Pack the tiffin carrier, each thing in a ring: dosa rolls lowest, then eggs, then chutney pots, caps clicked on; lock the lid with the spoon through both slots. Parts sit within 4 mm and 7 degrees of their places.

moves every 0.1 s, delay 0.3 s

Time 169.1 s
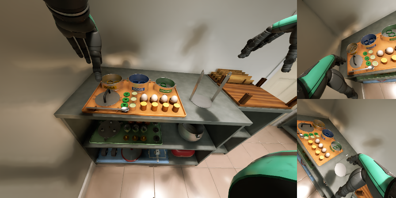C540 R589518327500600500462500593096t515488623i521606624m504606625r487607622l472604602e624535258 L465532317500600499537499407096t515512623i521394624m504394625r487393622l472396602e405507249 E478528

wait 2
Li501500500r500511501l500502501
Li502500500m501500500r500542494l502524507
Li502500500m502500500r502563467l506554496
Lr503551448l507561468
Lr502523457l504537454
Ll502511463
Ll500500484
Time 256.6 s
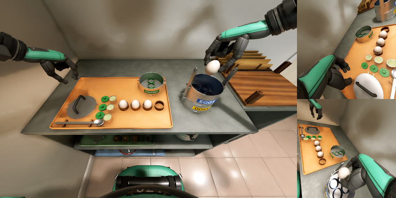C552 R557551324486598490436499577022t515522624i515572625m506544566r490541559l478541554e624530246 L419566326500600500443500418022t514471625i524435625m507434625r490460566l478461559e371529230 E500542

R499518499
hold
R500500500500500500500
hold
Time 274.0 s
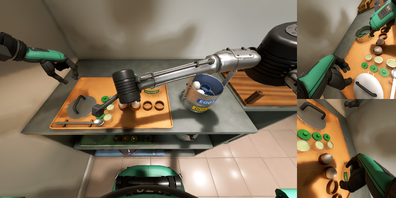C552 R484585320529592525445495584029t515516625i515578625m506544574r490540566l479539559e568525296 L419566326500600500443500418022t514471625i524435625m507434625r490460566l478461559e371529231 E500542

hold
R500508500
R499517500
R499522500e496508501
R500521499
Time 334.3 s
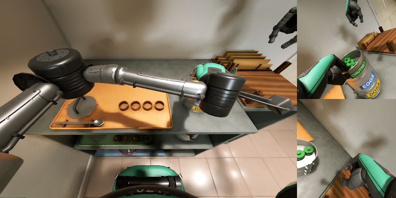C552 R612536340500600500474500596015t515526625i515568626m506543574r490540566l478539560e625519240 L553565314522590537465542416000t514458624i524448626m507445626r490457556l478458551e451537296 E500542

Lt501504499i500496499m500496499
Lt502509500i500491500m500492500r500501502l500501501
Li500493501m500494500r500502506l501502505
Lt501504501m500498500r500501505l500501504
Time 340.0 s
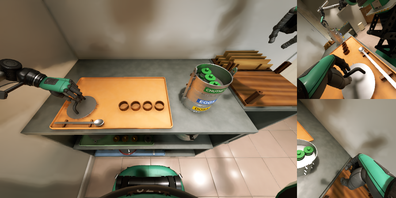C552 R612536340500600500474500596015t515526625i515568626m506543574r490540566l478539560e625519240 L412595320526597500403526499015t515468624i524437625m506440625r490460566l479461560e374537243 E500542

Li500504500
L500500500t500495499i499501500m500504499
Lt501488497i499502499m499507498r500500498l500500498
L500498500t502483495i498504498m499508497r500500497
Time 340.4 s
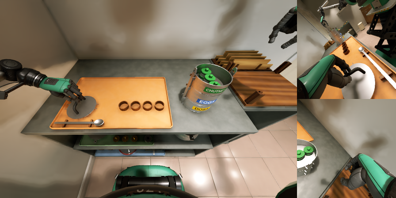C552 R612536340500600500474500596015t515526625i515568626m506543574r490540566l478539560e625519240 L412595320526597500403526499011t515467625i524442625m507440625r490460566l479461560e374537243 E500542

L500487500i499506497r500500497l501500497
L501472500i499507497m500508497r500500497
L508459501t501486495r500500497l501499497
L518453502r500500497
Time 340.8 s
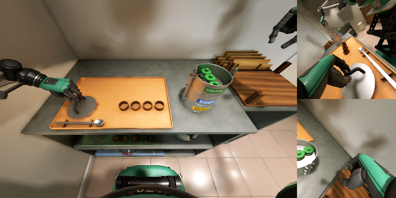C552 R612536340500600500474500596015t515526625i515568626m506543574r490540566l478539560e625519240 L412595320526597500403526499008t515464624i523441625m506442625r490460563l479461558e374537243 E500542

L532460503
L544470505r500499497l500500498
L551477506
L552479506e505497516
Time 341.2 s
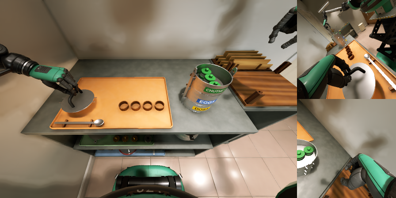C552 R612536340500600500474500596015t515526625i515568626m506543574r490540566l478539560e625519240 L416579321526597500403526499007t515465624i524442625m507443625r490460560l479460555e374535242 E500542

L552479505i499506498r499499498l500499498
L551479505
L552479505
L552479506t500486495r500498499l500499499
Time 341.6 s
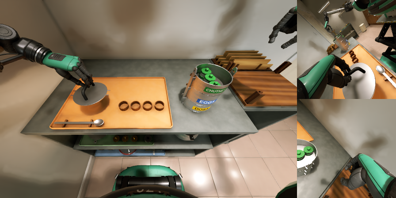C552 R612536340500600500474500596015t515526625i515568626m506543574r490540566l478539560e625519240 L434571323525597499403525499007t515465624i524442625m507443625r490459558l479460553e375534247 E500542

L552479506
L551480506e517494529
L551479506e519491529
L551479505e522491529
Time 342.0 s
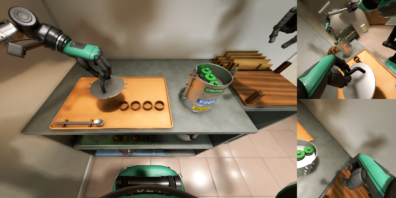C552 R612535340500600500474500596015t515526625i515568626m506543574r490540566l478539560e625519240 L458561325525597499403525500007t515464624i524442625m507443625r490458556l478459551e379534257 E500542

L552479505e525491529
L552479505e528490529
L552480505e531489529
L552480506e533488527
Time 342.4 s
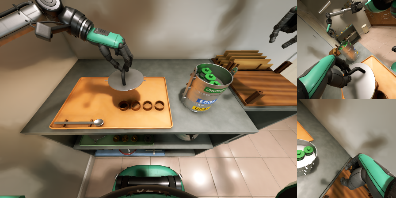C552 R612535340500600500474500596015t515526625i515568626m506543574r490540566l478539560e625519240 L479553328525597499403525499007t515464624i524442625m507443625r490457556l478458551e387531269 E500542

L551480506e535486525
L551479505501500499500e538484523
L551479505
L551479505
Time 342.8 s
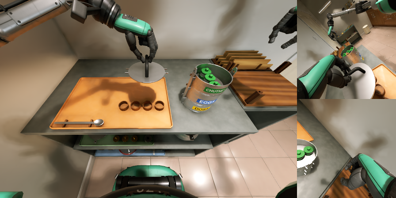C552 R612536340500600500474500596015t515526625i515568626m506543574r490540566l478539560e625519240 L500545330525597499403525499007t515464624i524442625m507443625r490457556l478458551e400526281 E500542

L551479505
L552479505e549484513
L552479506e550481508
L551479506m499509496
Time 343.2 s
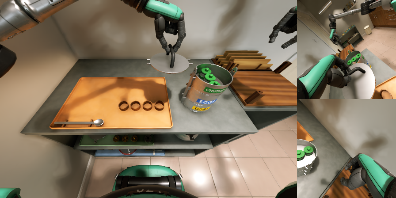C552 R612535340500600500474500596015t515526625i515568626m506543574r490540566l478539560e625519240 L521537333525597499403525500007t515464624i524442625m507443625r490457556l478458551e417520290 E500542

L551479506
L551484505
L547499505e552490494
L540515505e540497493
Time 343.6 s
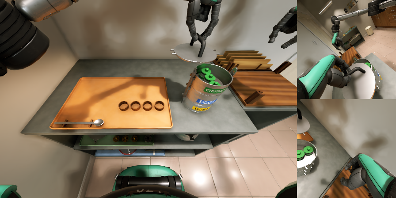C552 R612536340500600500474500596015t515526625i515568626m506543574r490540566l478539560e625519240 L540530335525597499403525500007t515465624i524442625m507443625r490457556l478458551e437514294 E500542

L524525504
L510527502
L501516501
L499506500
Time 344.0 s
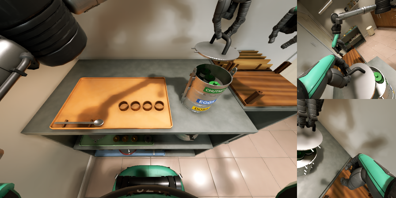C552 R612536340500600500474500596015t515526625i515568626m506543574r490540566l478539560e625519240 L559529337525597499403525500007t515465624i524442625m506443625r490457556l478458551e458510292 E500542

hold
hold
L502503490501502500500
L505507481
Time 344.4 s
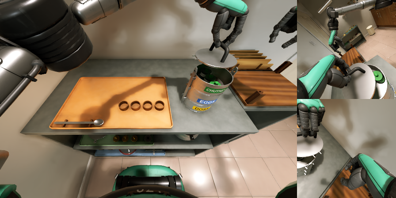C552 R612535340500600500474500596015t515526625i515568626m506543574r490540566l478539560e625518240 L562536337526597500403526500007t515465624i524442625m506443625r490457556l478458551e460514293 E500542

L505510480501502500500
L504511486501502501500
L502513493500501500500
L501514497498500500500
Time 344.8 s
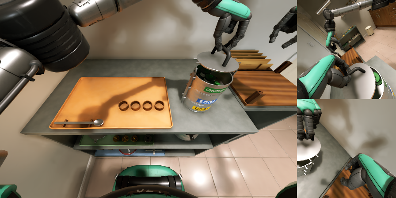C552 R612535340500600500474500596015t515526625i515568626m506543574r490540566l478539560e625518240 L563538332526597500403526502007t515465624i524442625m506443625r490457556l478458551e458514293 E500542

L499514501497499500500e498505501
L499512501497499500500e500503501
L499510501497499500500
L500507500
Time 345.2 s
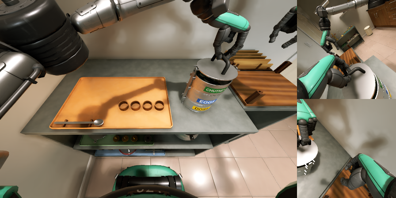C552 R612535340500600500474500596015t515526625i515568626m506543574r490540566l478539560e625518240 L564544330525597499403525503007t515465624i524442625m506443625r490457556l478458551e456517294 E500542

L500505500500500500500
L500503500502500500500
L499503500503500500500
L499503499503500500500
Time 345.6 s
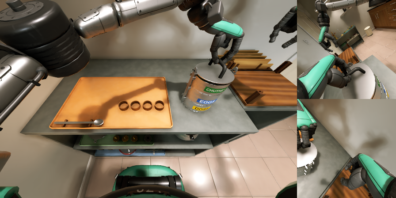C552 R612535340500600500474500596015t515526625i515568626m506543574r490540566l478539560e625518240 L564548330525597496403525501007t515465624i524442625m506443625r490457556l478458551e456518294 E500542

L499503499
hold
hold
L500503500t500492498i499503499m500506497
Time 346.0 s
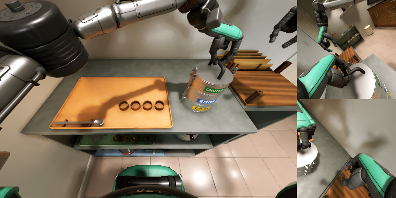C552 R612535340500600500474500596015t515526625i515568626m506543574r490540566l478539560e625518240 L564549330526597499403526502007t515465624i524442625m506443625r490457556l478458551e455518295 E500542

Lt500499500i500501500m500501500
L500502500t500501500i500499500m500499500
Lt500501500i500498500m500498500
Lt500502500i500498500m500498500
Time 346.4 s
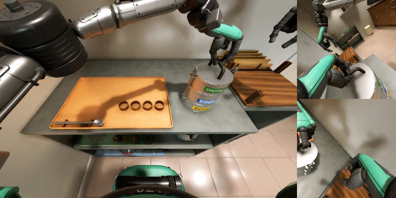C552 R612535340500600500474500596015t515526625i515568626m506543574r490540566l478539560e625518240 L564549330526597500403526502008t515465624i524442625m507443625r490457556l478458551e455518295 E500542

Lt500502500i500497500m500497500
Lt500506500i500494500m500493500r500502502l500501502
Lr500501504l500501503
Lr500503504l501503504
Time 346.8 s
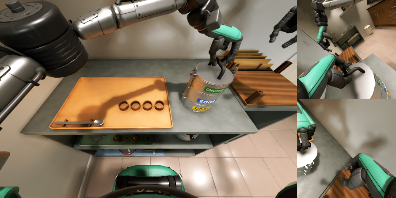C552 R612535340500600500474500596015t515526625i515568626m506543574r490540566l478539560e625518240 L564550330525597500403525502012t515467625i524440625m507440626r490457556l478458551e455519295 E500542

Lr500501506l501501505
Lr500501503
Lr500500502l500500503
Lr500500502
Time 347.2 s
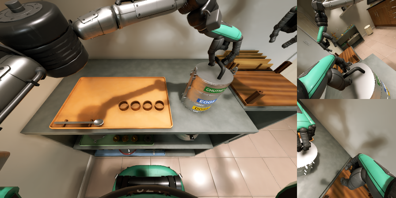C552 R612535340500600500474500596015t515526625i515568626m506543574r490540566l478539560e625518240 L564550330525597500403525502023t515472624i524434625m507434626r490459560l478461554e455519295 E500542

Ll500500502
Lr500500502
L500495500r500500502
L500483500
L497473499500499500500
L492473498500497501500
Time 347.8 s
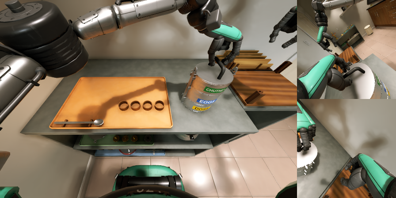C552 R612535340500600500474500596015t515526625i515568626m506543574r490540566l478539560e625518240 L564550330525597500403525502024t515473624i524434625m507434626r490460564l478461559e455519295 E500542

L485479498500493502500
L478488499499487502500e473477497
L472494498499483503500
L468497497498482503500
